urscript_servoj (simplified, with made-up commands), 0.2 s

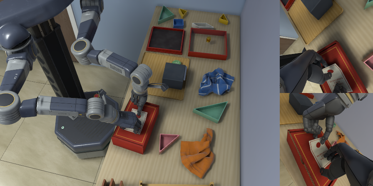R joints 40 93 -105 83 100 -38 -9, 567 -112 890, 1 1 -100, 67 75 1, 34, tips 15 24 124, 21 74 127, 4 72 126, -13 70 122, -27 72 110. L joints -50 83 80 53 -77 -100 113, 561 -25 900, 17 -55 -82, 41 -72 57, 5, tips 15 -32 125, 15 -61 125, 6 -43 74, -10 -41 66, -22 -39 59. Torso joints 535. Base. Camera 954 -479 1863, -38 45 -81, 78 62 -3
right: servoj([0.6936, 1.6176, -1.8326, 1.4478, 1.7523, -0.6671, -0.1641])
right: rq_move(165)
right: set_thumb([0.015, 0.024, 0.124])
right: set_index([0.021, 0.074, 0.127])
right: set_middle([0.004, 0.072, 0.126])
right: set_ring([-0.013, 0.070, 0.122])
right: set_little([-0.027, 0.072, 0.110])
left: servoj([-0.8660, 1.4410, 1.3885, 0.9278, -1.3497, -1.7411, 1.9732])
left: rq_move(242)
left: set_thumb([0.015, -0.032, 0.125])
left: set_index([0.015, -0.061, 0.125])
left: set_middle([0.006, -0.043, 0.074])
left: set_ring([-0.010, -0.041, 0.066])
left: set_little([-0.022, -0.039, 0.059])
set_torso([0.535])
set_base([0.000, 0.000, 0.0000])

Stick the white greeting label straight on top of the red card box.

right: servoj([0.6696, 1.6208, -1.7872, 1.4308, 1.7882, -0.7264, -0.2301])
right: rq_move(160)
right: set_index([0.021, 0.075, 0.126])
right: set_middle([0.004, 0.072, 0.127])
right: set_ring([-0.013, 0.071, 0.122])
right: set_little([-0.027, 0.073, 0.110])
left: servoj([-0.8644, 1.4404, 1.3808, 1.0741, -1.3314, -1.7786, 1.7974])
left: rq_move(209)
left: set_thumb([0.015, -0.022, 0.125])
left: set_index([0.014, -0.072, 0.125])
left: set_little([-0.021, -0.039, 0.059])
set_base([0.000, 0.000, 0.0001])
